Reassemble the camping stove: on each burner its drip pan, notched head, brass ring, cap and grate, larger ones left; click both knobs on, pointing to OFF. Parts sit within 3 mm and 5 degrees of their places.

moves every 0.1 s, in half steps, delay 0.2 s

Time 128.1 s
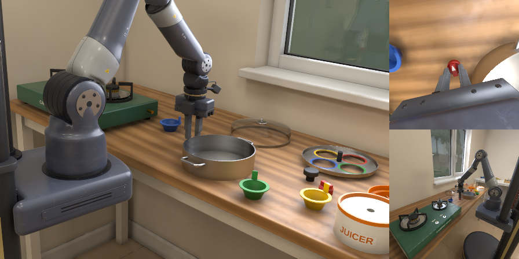C519 R507619573500600500585500447023e470492536

R501500498500500500477
hold
hold
hold
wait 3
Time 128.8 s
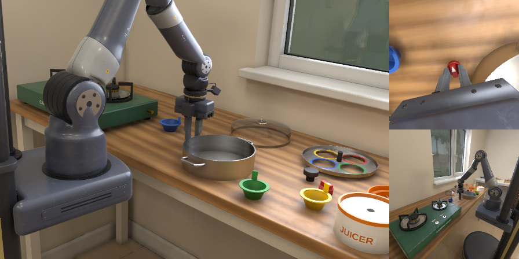C519 R507619573500600500585500447022e471492536

hold
hold
hold
R499482497
R496464500
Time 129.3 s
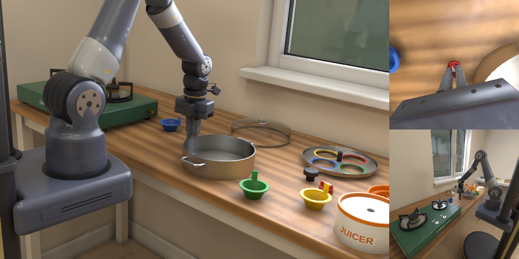C519 R507619573500600500585500447011e471492536

R484442506
R468426515500502500500
R444428524
R426442532500504500500
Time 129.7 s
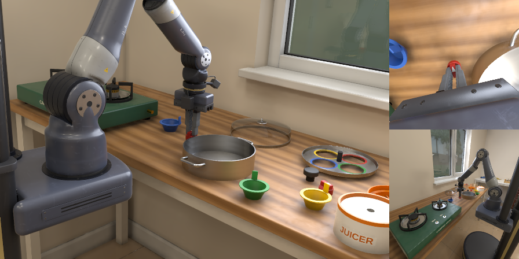C519 R505612573500600500585500447011e466489533

R415456538
R412470539500504500500
R411480541501504503500
R408484544501504503500
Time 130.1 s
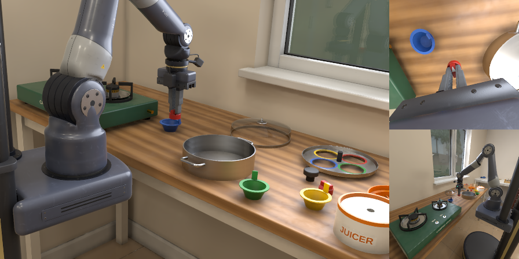C519 R488598581501600500583499445011e451483527

R406486543502504501500
R404490542500504500500
R406492543499506502500
R410492543
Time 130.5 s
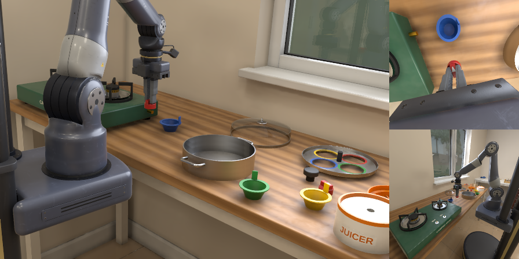C519 R467594591501600500581499442011e444483529

R409492542502504501500
R406492543502504501500
R406492543501504503500
R408490544501504503500
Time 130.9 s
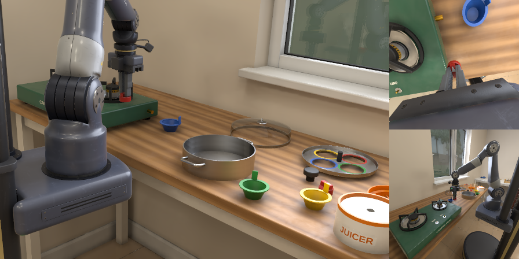C519 R447593601501600500579499439011e438484533

R408490544500504500500
R406492543500506500500
R409494542
R411494541501504503500
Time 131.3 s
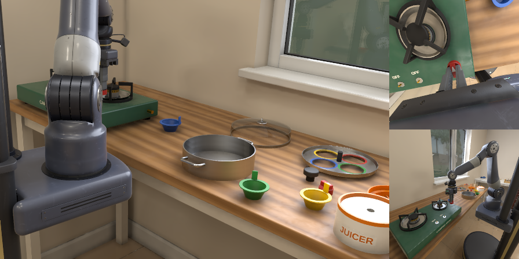C519 R426591611501600500577499436011e431487540

R416496539501504503500
R427500534502504501500
R449502522
R469504513
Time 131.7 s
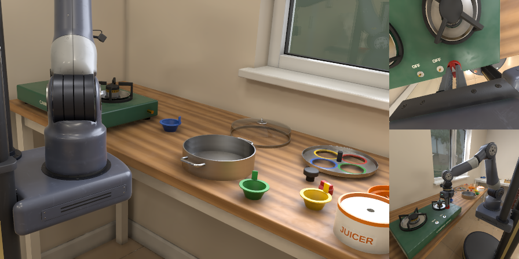C519 R406590620500600500575500434011e424492548

R488504503
hold
hold
R503498499
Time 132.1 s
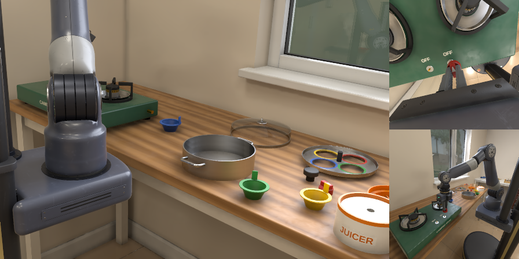C519 R400591623500600500574500433011e422493550

hold
hold
R496504500
R490510502
R490516504
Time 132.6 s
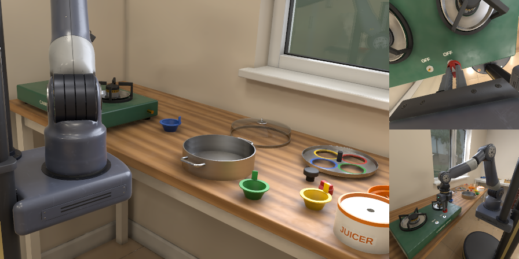C519 R400592623500600500575500433011e421494550

R490520504
R492520503
R497518501
R501516498
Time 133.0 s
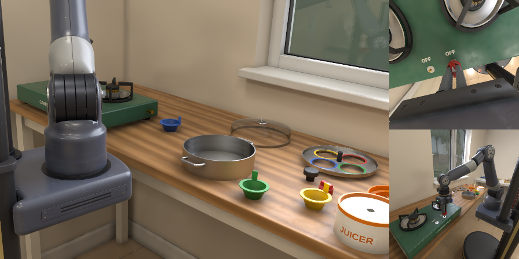C519 R397596624500600500575500433011e420496553

R501514498
R501512498
R501510498
R501508498
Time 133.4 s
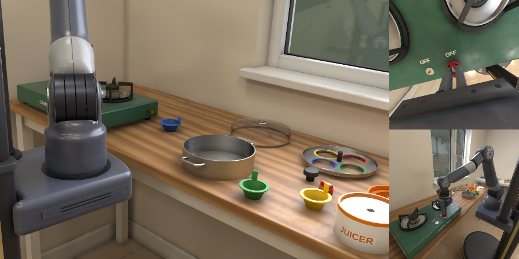C519 R397599624500600500575500433011e419497554

hold
hold
hold
R503506499
R503514499
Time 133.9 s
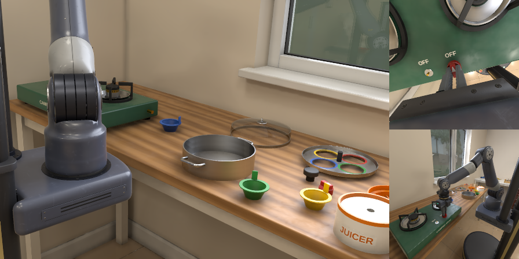C519 R397600624500600500575500433011e419497554

R501518498
R501526498
R501534498
R501536498
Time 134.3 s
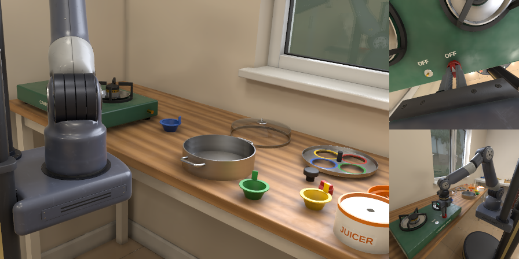C519 R398601624500600501574500433011e419497555

R501538498
R501536498
R501526498
R501514498
R501506498
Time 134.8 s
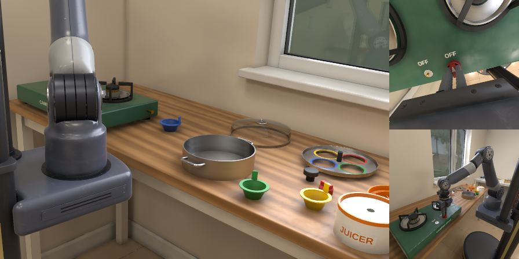C519 R398601624500600501574501433011e419497555

R501498498
R501496498
hold
hold
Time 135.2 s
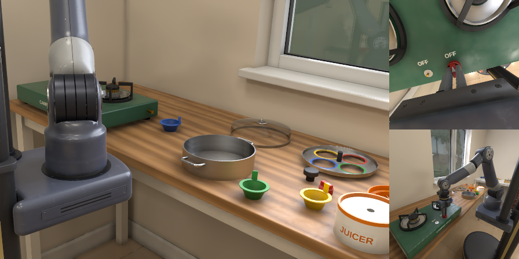C519 R398601624500600501574500433011e419497555

R501496498500500500513
hold
hold
hold
R501490498
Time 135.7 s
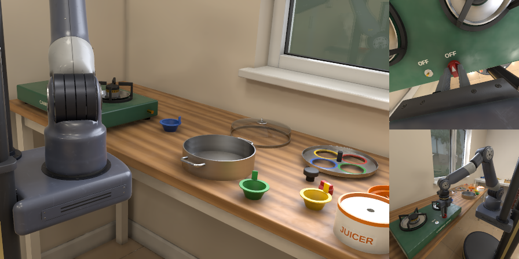C519 R397601624500600501574501433024e419497554

R503474499
R518464488500504500500
R546466469500514500500
R571476454500520500500
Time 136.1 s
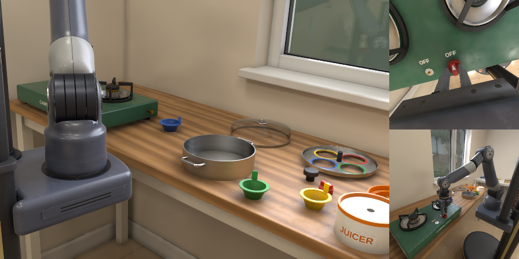C519 R398597624500600501574500433024e421495552

R586488445500524500500
R593496439498526499500
R593500439498528499500
R595502440500528500500
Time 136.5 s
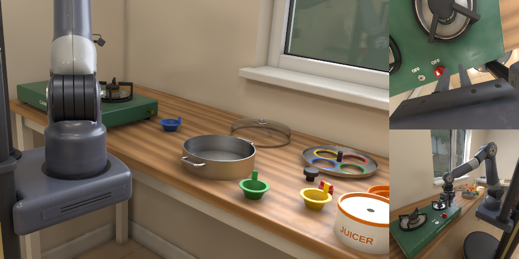C519 R414593614500600501563501422024e429488541

R593504439500526500500
R595504440500526500500
R595504440499528497500
R595506440499528497500
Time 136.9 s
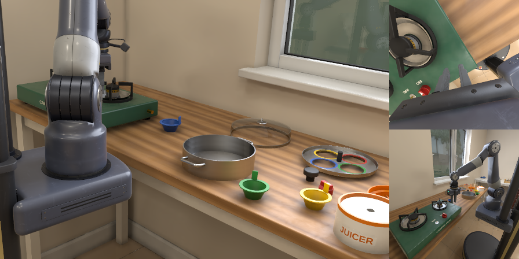C519 R435594600499600500545501411024e437483531

R593506439500526500500
R595504440500526500500
R594504442499526497500
R595506440499528497500
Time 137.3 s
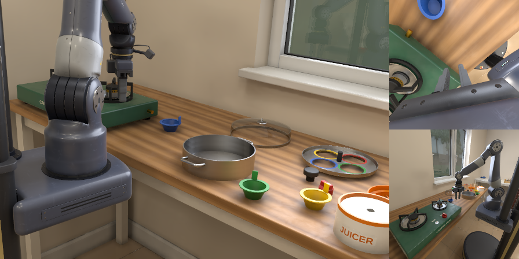C519 R455595587499600500526501403024e442481523

R595504440500528500500
R595504440500526500500
R595506440499526497500
R595506440499526497500
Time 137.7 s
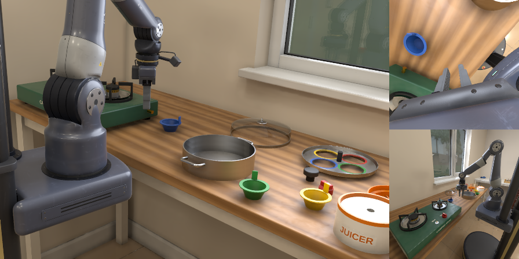C519 R476596574499600501505501400024e446480519

R594504442498526499500
R596504443498526499500
R596506443498526499500
R596506443498528499500
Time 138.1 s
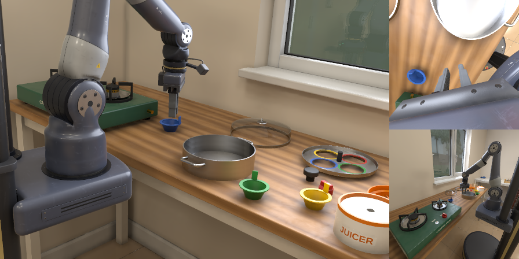C519 R494597563499600500487500401024e451481517

R597504441501528498500
R597504441501526498500
R596506443498526499500
R596506443498526499500
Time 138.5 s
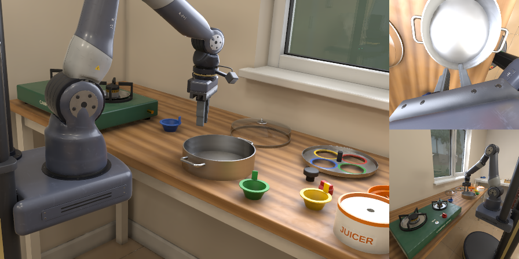C519 R517598548499600501464501407024e464484516

R597506441499528497500
R595504440499528497500
R594504442498526499500
R593506444500526500500
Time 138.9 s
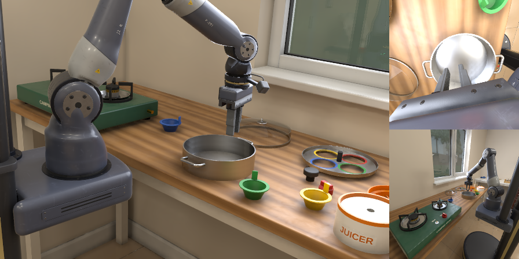C519 R538600535500600500445500416024e477489514

R594506442500526500500
R592504441498526499500
R593506439499528497500
R594508442501528498500
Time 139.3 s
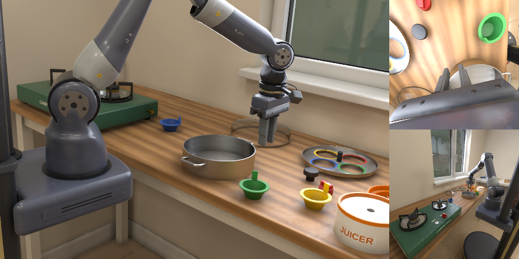C519 R557601524499600501431500427024e488495511

R591510443500526500500
R586514445498524499500
R580520449499522497500
R559524462501518498500
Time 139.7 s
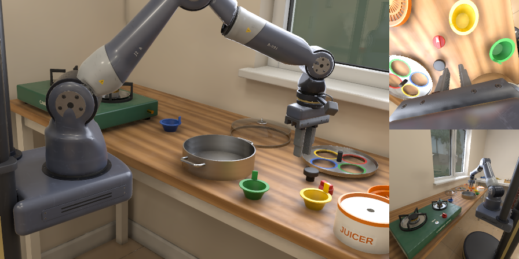C519 R580603509499600500416499445024e505510505

R530526480
R509520495499502497500
hold
R497500501500500500500
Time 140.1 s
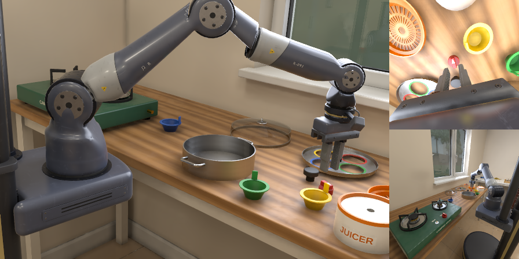C519 R591609502499600501411500454024e512519502

hold
hold
R497504501500502500500
R497512501500504500500
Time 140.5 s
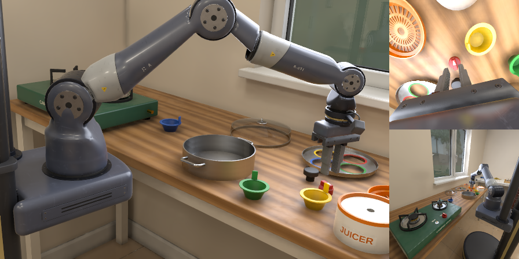C519 R591610503499600500411500454024e512519502

R497522501
R497528501499502497500
R498530499
R498526499500502500500
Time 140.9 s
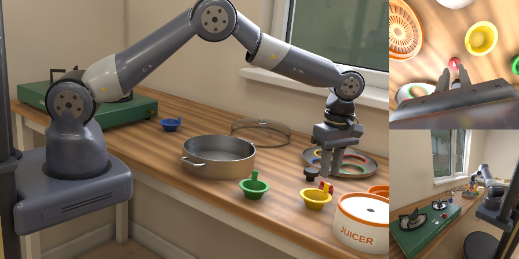C519 R591613503499600500410500456024e513520502

R498520499
R498512499
hold
hold
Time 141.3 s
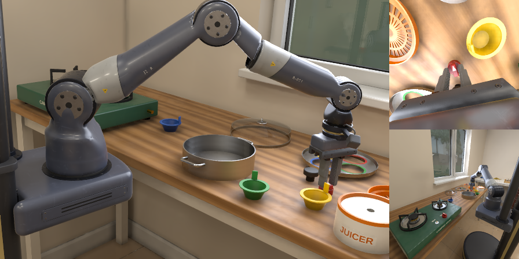C519 R591619503500600500410500457024e514523502

R497498501500500500476
hold
hold
hold
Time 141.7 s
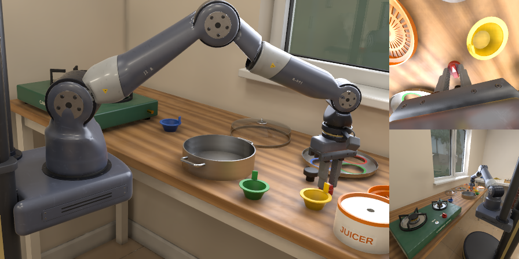C519 R590619503500600500410500457019e515523502

hold
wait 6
R496498500
hold
hold
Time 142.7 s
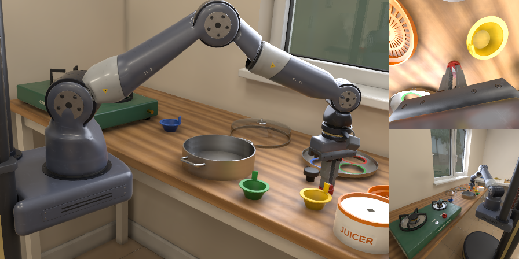C519 R590619503500600500410500457011e514522502

R500498500
R500494500
R498482499
R495462502500498500500
R483436510500496500500
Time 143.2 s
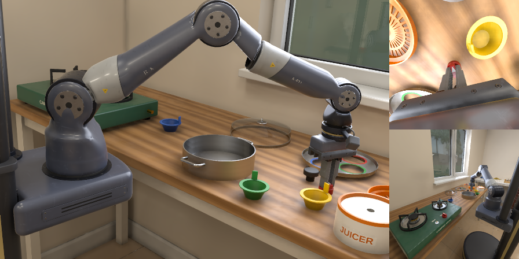C519 R590619503500600500410500457011e514522503

R466418518500492500500
R445422533500486500500
R427436545500480500500
R415454553500476500500
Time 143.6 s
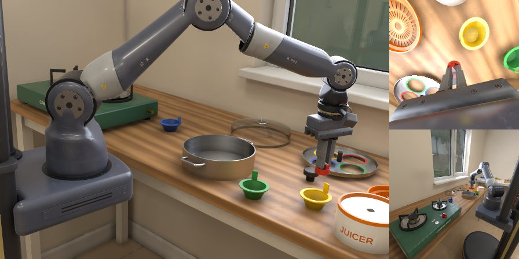C519 R586605506500600500412500453011e509514504

R412470554500476500500
R411480558501476503500
R408486559501476503500
R409492557500476500500
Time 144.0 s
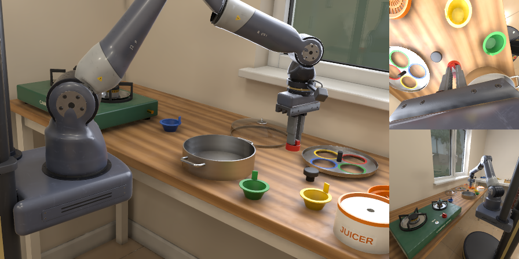C519 R565595520500600500423500436011e490496509

R409494557500476500500
R408496559502474501500
R409496557502474501500
R409496557499476502500
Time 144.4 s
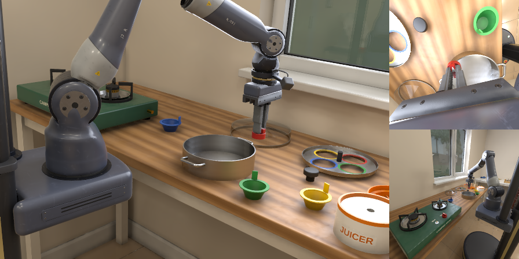C519 R544594533500600500437500422011e476488513

R409496557499476502500
R411496558502476501500
R409496557502474501500
R408496559502474501500
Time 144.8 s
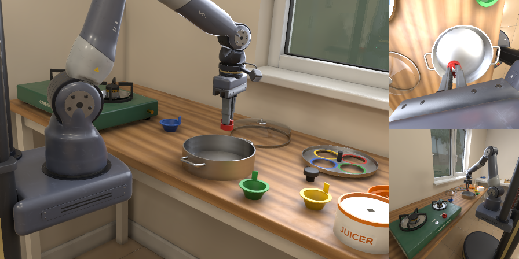C519 R524593545500600500453500412011e464484515

R408496559502476501500
R408496559499476502500
R411496556499476502500
R411496558502474501500
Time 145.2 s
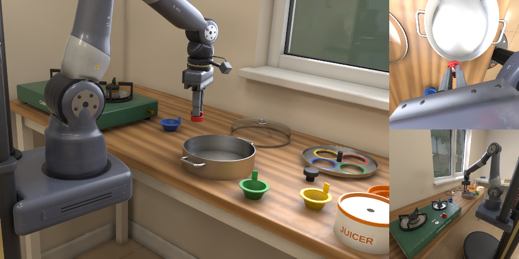C519 R504593559500600500471500404011e453481516

R410494560502474501500
R410496560501476503500
R410496560501476503500
R410496560502474501500
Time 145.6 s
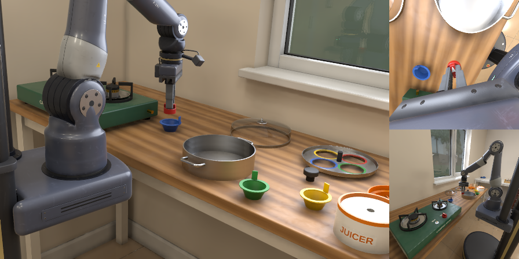C519 R484592571500600500489500401011e447480517

R412494559502476501500
R412494560499476502500
R410496560499474502500
R410496560502476501500
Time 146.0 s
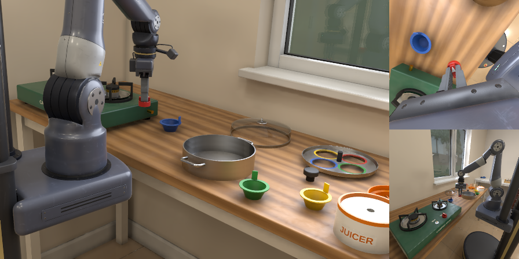C519 R464591585500600500509499400011e442480521

R410496560502476501500
R410496560501474503500
R409496561501474503500
R410496560500476500500
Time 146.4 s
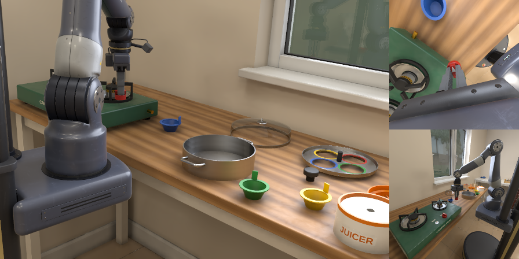C519 R444590597500600500528500404011e438482528

R410496560500476500500
R412494560501476503500
R412494559501474503500
R411496558502474501500
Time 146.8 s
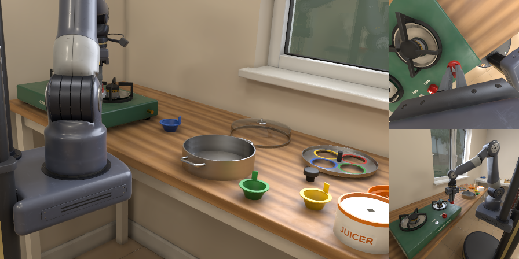C519 R424590611500600500545500411011e432486539

R409496557502474501500
R410496560500476500500
R412498559500476500500
R417502552501476503500
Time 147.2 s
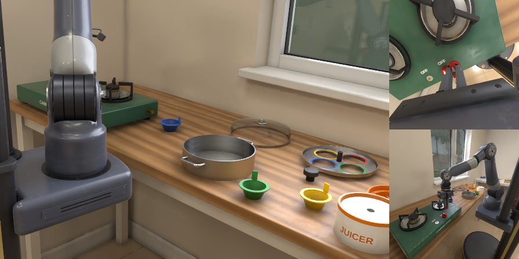C519 R406589622500600500560500420011e425491547

R429504544501480503500
R449506533502486501500
R468506519500492500500
R489502506
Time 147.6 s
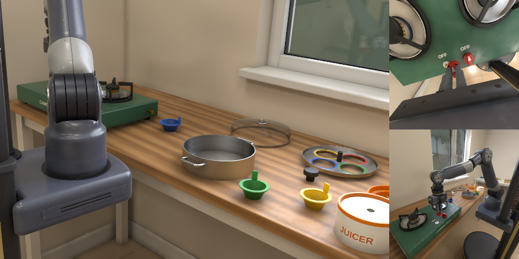C519 R387590634500600500573500432011e415502559

hold
R501500498502500501500
hold
hold
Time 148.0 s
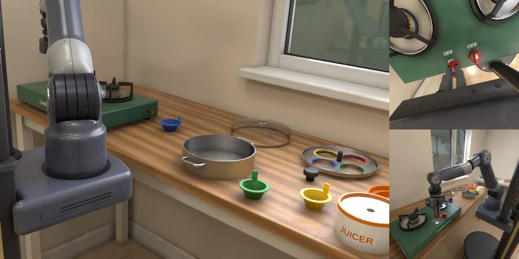C519 R386591635500600500574500433011e414503560

hold
hold
R503498497
R505498498
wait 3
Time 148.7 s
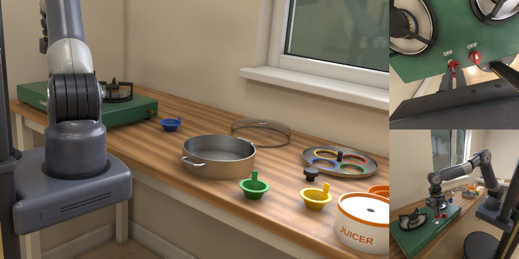C519 R386591635500600500574500433011e414503560

R496504498
R491512501
R488518503
R490520504
R495520502
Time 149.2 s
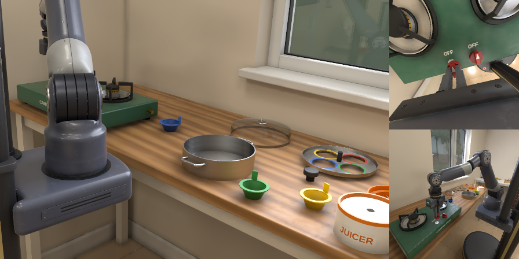C519 R385593636500600500574500433011e413504561

R498520499
R501516498
R501514498
R501512498
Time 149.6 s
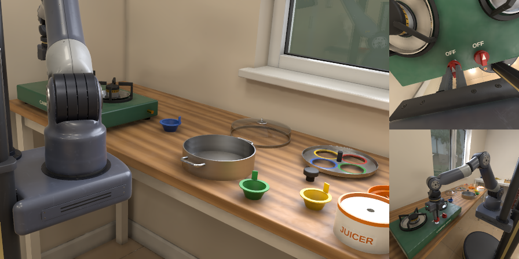C519 R383597636500600500574500433011e412506563

R501510498
R501506498
hold
hold
